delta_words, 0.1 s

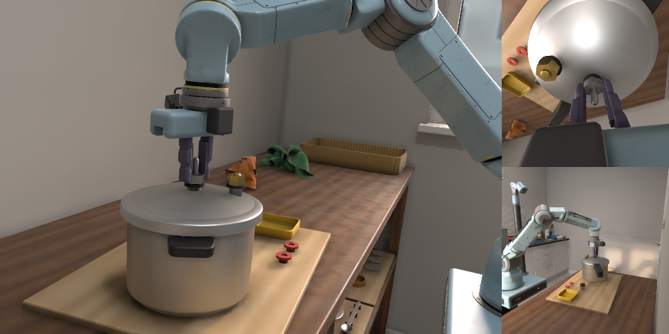R -61 145 625, 0 100 0, -66 0 -75, 22. Camera 335, 2 21 98, 100 -8 0

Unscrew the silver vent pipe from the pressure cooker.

R down 1 tipaway 0 open 12
